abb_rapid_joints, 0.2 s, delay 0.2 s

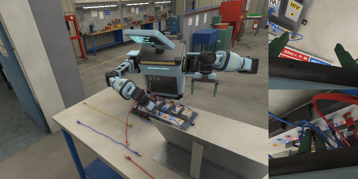R joints 113 9 -91 74 -58 85 94, 450 52 74, -48 29 -83, -52 -85 0, 11. L joints 137 77 -84 132 -77 101 -124, 372 336 208, 19 0 -98, 0 100 0, 110. Torso joints 419. Base. Camera 1268 338 686, -80 -40 -45, -41 91 -10
T_ROB_R: MoveAbsJ [113.0,9.0,-90.9,74.0,-57.8,85.0,94.4], vmax, fine, tool0;
T_ROB_R: g_MoveTo 10.6;
T_ROB_L: MoveAbsJ [137.2,76.8,-84.0,132.0,-77.3,100.6,-123.6], vmax, fine, tool0;
T_ROB_L: g_MoveTo 110.0;
Set_torso [419.0];
Set_base [0.0,0.0,0.0];

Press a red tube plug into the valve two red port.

T_ROB_R: MoveAbsJ [112.9,8.9,-90.9,73.9,-57.9,85.0,94.3], vmax, fine, tool0;
T_ROB_R: g_MoveTo 25.6;
T_ROB_L: MoveAbsJ [137.1,76.8,-84.1,132.0,-77.4,100.6,-123.7], vmax, fine, tool0;
Set_base [-0.1,0.1,0.0];
